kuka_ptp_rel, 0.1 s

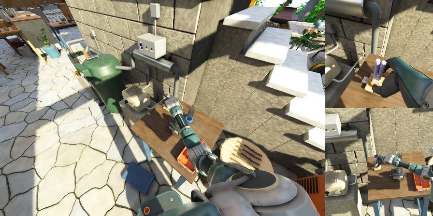R joints 25 13 -5 75 -10 -60 76, 685 -270 45, 41 24 -88, 51 -86 0, 32, tips 15 23 124, 24 70 125, 7 70 125, -10 40 66, -22 39 59. Torso joints 769. Base. Camera 128 -29 688, 63 -21 -75, -32 -95 0

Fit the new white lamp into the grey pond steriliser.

PTP_REL {A1 0.02, A2 -0.11, A3 -0.05, A4 -0.16, A5 -0.14, A6 0.12, A7 0.10}
GRIP(24.5)
SET_thumb({thumb_x 0.0, thumb_y 2.0, thumb_z 0.0})
SET_index({index_x 0.0, index_y -2.0, index_z 0.0})
SET_middle({middle_x 0.0, middle_y -2.0, middle_z 0.0})
